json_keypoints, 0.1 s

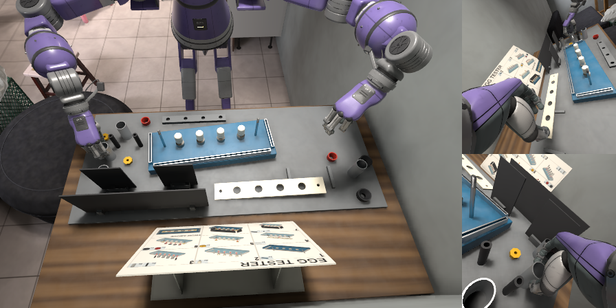R 535 -326 75, 0 0 -100, 97 26 0, 31, tips 15 23 124, 24 69 125, 6 69 125, -10 40 66. L 592 376 234, 0 0 -100, -52 85 0, 34, tips 15 -22 125, 23 -72 126, 6 -71 125, -10 -40 66. Base. Camera 989 58 797, -49 4 -87, 6 100 1
{"right": {"points": [534.5, -325.6, 195.5, 510.4, -332.3, 75.4, 559.3, -319.3, 75.5], "thumb": [15.0, 23.3, 124.4], "index": [23.8, 69.2, 125.3], "middle": [6.1, 68.6, 125.5], "ring": [-9.9, 40.3, 65.8]}, "left": {"points": [592.0, 376.1, 354.1, 578.2, 399.3, 234.0, 606.6, 353.2, 234.1], "thumb": [15.2, -22.2, 124.5], "index": [23.5, -71.7, 125.6], "middle": [6.2, -71.2, 125.2], "ring": [-10.4, -39.8, 65.7]}, "base": [0.0, 0.0, 0.000]}

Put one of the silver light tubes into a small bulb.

{"right": {"points": [534.6, -325.6, 195.5, 518.1, -330.2, 75.5, 551.8, -321.3, 75.6], "thumb": [15.0, 24.4, 124.4], "index": [23.8, 68.2, 125.3], "middle": [6.1, 67.6, 125.5], "ring": [-9.9, 40.2, 65.5]}, "left": {"points": [591.9, 375.9, 354.0, 578.3, 398.9, 234.0, 606.4, 353.1, 234.1], "thumb": [15.1, -22.4, 124.8], "index": [23.4, -71.7, 125.6], "middle": [6.1, -70.6, 125.2], "ring": [-10.5, -40.4, 65.0]}}
